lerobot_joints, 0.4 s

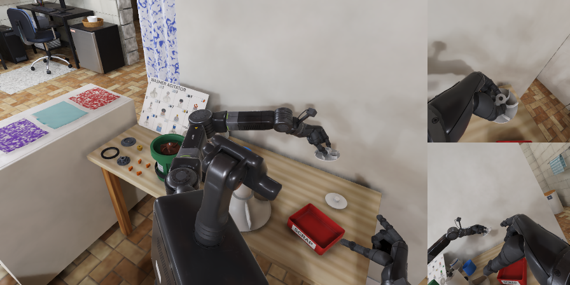R joints 36 43 -9 132 -102 44 -115, 436 -87 346, 0 98 -20, 96 6 28, 72, tips 15 -12 123, 15 106 124, 6 44 74, -10 40 67, -21 39 60. L joints 101 63 -81 99 69 -48 89, 641 262 290, 36 -65 -67, -87 -49 0, 11, tips 15 -29 124, 15 -66 125, 7 -45 62, -10 -43 56, -22 -42 51. Torso joints 189. Base. Camera -79 -315 928, 31 73 -61, 92 -38 2
{"right_j1.pos": 36.3, "right_j2.pos": 43.3, "right_j3.pos": -9.4, "right_j4.pos": 132.4, "right_j5.pos": -102.4, "right_j6.pos": 43.9, "right_j7.pos": -115.4, "right_grip.pos": 75, "right_thumb_x.pos": 15.1, "right_thumb_y.pos": -12.3, "right_thumb_z.pos": 123.0, "right_index_x.pos": 15.3, "right_index_y.pos": 105.6, "right_index_z.pos": 123.8, "right_middle_x.pos": 6.0, "right_middle_y.pos": 43.8, "right_middle_z.pos": 74.3, "right_ring_x.pos": -10.0, "right_ring_y.pos": 40.0, "right_ring_z.pos": 66.6, "right_little_x.pos": -21.0, "right_little_y.pos": 38.7, "right_little_z.pos": 59.7, "left_j1.pos": 101.3, "left_j2.pos": 62.8, "left_j3.pos": -80.9, "left_j4.pos": 98.6, "left_j5.pos": 69.2, "left_j6.pos": -47.6, "left_j7.pos": 89.4, "left_grip.pos": 12, "left_thumb_x.pos": 14.9, "left_thumb_y.pos": -29.0, "left_thumb_z.pos": 124.0, "left_index_x.pos": 15.2, "left_index_y.pos": -65.5, "left_index_z.pos": 124.8, "left_middle_x.pos": 6.6, "left_middle_y.pos": -44.8, "left_middle_z.pos": 62.4, "left_ring_x.pos": -9.8, "left_ring_y.pos": -43.3, "left_ring_z.pos": 55.7, "left_little_x.pos": -22.1, "left_little_y.pos": -42.0, "left_little_z.pos": 51.1, "t1.pos": 189.0, "forward.pos": 0.0, "left.pos": 0.0, "turn_left.pos": 0.0}

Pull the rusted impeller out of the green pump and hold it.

{"right_j1.pos": 36.2, "right_j2.pos": 43.4, "right_j3.pos": -9.2, "right_j4.pos": 132.7, "right_j5.pos": -102.6, "right_j6.pos": 43.9, "right_j7.pos": -115.1, "right_grip.pos": 75, "right_thumb_x.pos": 14.9, "right_thumb_y.pos": -12.0, "right_thumb_z.pos": 123.1, "right_index_x.pos": 15.6, "right_index_y.pos": 105.7, "right_index_z.pos": 124.2, "right_middle_x.pos": 6.0, "right_middle_y.pos": 43.8, "right_middle_z.pos": 74.2, "right_ring_x.pos": -10.1, "right_ring_y.pos": 40.2, "right_ring_z.pos": 66.4, "right_little_x.pos": -20.7, "right_little_y.pos": 38.6, "right_little_z.pos": 59.8, "left_j1.pos": 101.4, "left_j2.pos": 63.1, "left_j3.pos": -80.8, "left_j4.pos": 99.0, "left_j5.pos": 69.1, "left_j6.pos": -47.6, "left_j7.pos": 89.6, "left_grip.pos": 0, "left_thumb_x.pos": 16.2, "left_thumb_y.pos": -41.7, "left_thumb_z.pos": 120.6, "left_index_x.pos": 17.1, "left_index_y.pos": -52.7, "left_index_z.pos": 121.0, "left_middle_x.pos": 6.6, "left_middle_y.pos": -44.8, "left_middle_z.pos": 62.3, "left_ring_x.pos": -9.9, "left_ring_y.pos": -42.7, "left_ring_z.pos": 55.9, "left_little_x.pos": -21.6, "left_little_y.pos": -41.3, "left_little_z.pos": 51.3, "t1.pos": 189.0, "forward.pos": -23.7, "left.pos": 15.0, "turn_left.pos": 5.3}
